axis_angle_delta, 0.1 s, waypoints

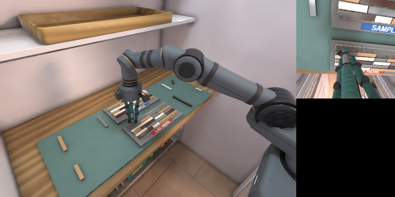R 665 135 76, -8 3 -100, 73 -67 -8, 24. Camera 256 472 612, 54 -58 -61, -71 -70 4

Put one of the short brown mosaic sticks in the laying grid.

position: -0.1 -3.1 0.0; rotation: 0.00 0.11 0.99 9.1; gripper: 1.9
